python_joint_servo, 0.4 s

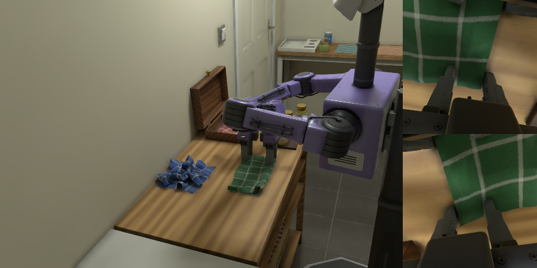R joints 76 21 92 93 -69 -105 -84, 472 -10 813, -1 3 -100, -15 99 3, 43. L joints 100 12 68 107 -62 -84 125, 370 -26 813, -1 3 -100, 15 -99 -3, 43. Torso joints 689. Base. Camera -166 1277 1642, 50 -74 -45, -85 -53 -7
right.servo_j([1.334, 0.373, 1.610, 1.628, -1.198, -1.830, -1.461])
right.gripper.move(0.043)
left.servo_j([1.738, 0.212, 1.193, 1.875, -1.083, -1.460, 2.185])
left.gripper.move(0.043)
torso.move(0.689)
base.move(0.000, 0.000, 0.000)

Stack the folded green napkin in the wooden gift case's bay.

right.servo_j([1.329, 0.369, 1.605, 1.618, -1.207, -1.819, -1.471])
left.servo_j([1.731, 0.208, 1.187, 1.866, -1.090, -1.453, 2.178])
base.move(0.000, 0.000, 0.001)
